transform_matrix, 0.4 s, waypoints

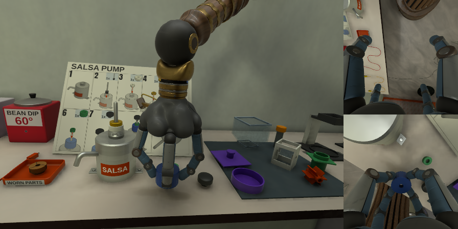R 415 39 818, 0 0 -100, -49 -87 0, 47, tips 0 -32 179, 34 1 178, -1 34 179, -33 0 178. L 338 480 1086, 8 -3 -100, -91 -40 -6, 195, tips 0 110 179, 110 0 179, 0 -110 179, -110 0 179. Base. Camera 103 217 1062, 83 -48 -28, -48 -87 7
right matrix: 0.874 -0.486 0.001 0.415 -0.486 -0.874 0.002 0.039 0.000 -0.003 -1.000 0.818; gripper: 0.047; thumb: 0.000 -0.032 0.179; index: 0.034 0.001 0.178; middle: -0.001 0.034 0.179; ring: -0.033 0.000 0.178
left matrix: 0.398 -0.914 0.078 0.338 -0.915 -0.401 -0.034 0.480 0.063 -0.058 -0.996 1.086; gripper: 0.195; thumb: 0.000 0.110 0.179; index: 0.110 0.000 0.179; middle: 0.000 -0.110 0.179; ring: -0.110 0.000 0.179
base: 0.000 0.000 0.000

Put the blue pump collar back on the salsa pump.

right matrix: 0.874 -0.485 0.000 0.484 -0.485 -0.874 -0.001 0.086 0.000 0.001 -1.000 0.950; gripper: 0.032; thumb: 0.000 0.000 0.160; index: -0.008 0.000 0.151; middle: 0.000 -0.011 0.149; ring: 0.009 0.000 0.151
